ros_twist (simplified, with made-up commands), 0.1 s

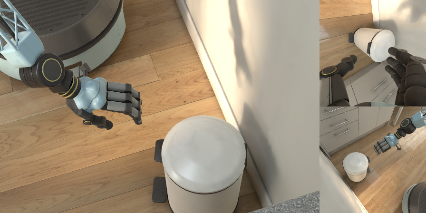R 803 148 516, 18 56 -81, 18 79 58, 85, tips 0 -57 176, 30 51 178, 0 51 178, -30 51 178. Camera 1522 124 1734, -50 9 -86, 28 96 -6

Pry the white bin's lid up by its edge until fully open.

twist: {linear: {x: 0.053, y: 0.032, z: -0.162}, angular: {x: 0.40, y: -0.08, z: -0.12}}
gripper: {position: 0.083}
thumb: {thumb_x: 0.000, thumb_y: 0.033, thumb_z: 0.000}
index: {index_x: 0.000, index_y: 0.000, index_z: 0.000}
middle: {middle_x: 0.000, middle_y: 0.000, middle_z: 0.000}
ring: {ring_x: 0.000, ring_y: 0.000, ring_z: 0.000}
